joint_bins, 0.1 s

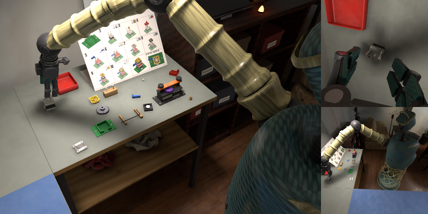R joints 130 13 5 74 -18 -39 -38, 970 -342 118, 29 -3 -96, -64 74 -22, 68. Torso joints 557. Base. Camera 293 447 895, 17 -71 -68, -97 -26 2

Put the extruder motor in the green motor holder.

120 129 131 117 130 114 125 155 128 128 128 128
